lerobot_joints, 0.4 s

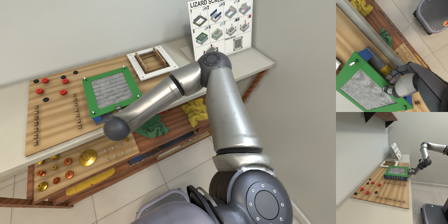R joints 103 27 66 123 44 77 111, 503 -8 944, 99 -5 -14, -14 6 -99, 14, tips 12 26 105, 20 53 105, 5 53 105, -8 34 55. Torso joints 754. Base. Head -27 56. Camera 115 -33 1415, 51 -25 -83, -45 -89 0
{"j1.pos": 102.9, "j2.pos": 27.4, "j3.pos": 65.6, "j4.pos": 122.5, "j5.pos": 43.5, "j6.pos": 77.0, "j7.pos": 111.5, "grip.pos": 18, "thumb_x.pos": 12.1, "thumb_y.pos": 26.1, "thumb_z.pos": 104.8, "index_x.pos": 20.2, "index_y.pos": 52.8, "index_z.pos": 105.0, "middle_x.pos": 5.2, "middle_y.pos": 53.1, "middle_z.pos": 105.3, "ring_x.pos": -8.0, "ring_y.pos": 33.5, "ring_z.pos": 55.4, "t1.pos": 753.5, "forward.pos": 0.0, "left.pos": 0.0, "turn_left.pos": 0.0, "pan.pos": -26.6, "tilt.pos": 55.6}

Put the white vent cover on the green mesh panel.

{"j1.pos": 106.4, "j2.pos": 28.4, "j3.pos": 68.5, "j4.pos": 128.0, "j5.pos": 48.0, "j6.pos": 81.1, "j7.pos": 112.3, "grip.pos": 18, "thumb_x.pos": 12.2, "thumb_y.pos": 26.1, "thumb_z.pos": 104.8, "index_x.pos": 20.2, "index_y.pos": 53.4, "index_z.pos": 105.0, "middle_x.pos": 5.2, "middle_y.pos": 53.1, "middle_z.pos": 105.1, "ring_x.pos": -8.0, "ring_y.pos": 33.5, "ring_z.pos": 55.6, "t1.pos": 753.5, "forward.pos": 0.1, "left.pos": 0.1, "turn_left.pos": 0.0, "pan.pos": -26.5, "tilt.pos": 55.5}
